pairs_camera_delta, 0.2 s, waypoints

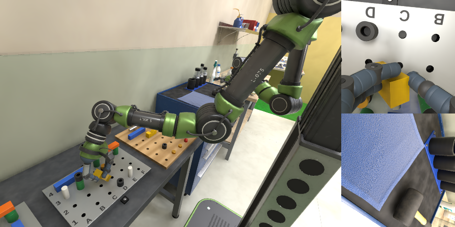R 342 -177 1151, -40 24 88, -20 -97 17, 126, tips 0 -75 146, 12 74 147, -12 74 147. L -255 223 591, -2 89 46, -56 37 -74, 15, tips 0 17 146, 12 -6 143, -12 -24 146. Base. Camera 1439, 11 -88 -47

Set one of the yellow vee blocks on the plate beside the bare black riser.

R: position x=-1 y=+0 z=-1 rotation rx=+0.1 ry=+0.0 rz=+0.0 thumb thumb_x=+0 thumb_y=+0 thumb_z=+0 index index_x=+0 index_y=+0 index_z=+0 middle middle_x=+0 middle_y=+0 middle_z=+0 | L: position x=+0 y=+6 z=+2 rotation rx=-0.9 ry=+0.0 rz=-0.2 grip=-15 thumb thumb_x=+0 thumb_y=-12 thumb_z=-5 index index_x=+0 index_y=+0 index_z=+0 middle middle_x=+0 middle_y=+21 middle_z=-5 | base forward=+0 left=+0 turn_left=+0.0
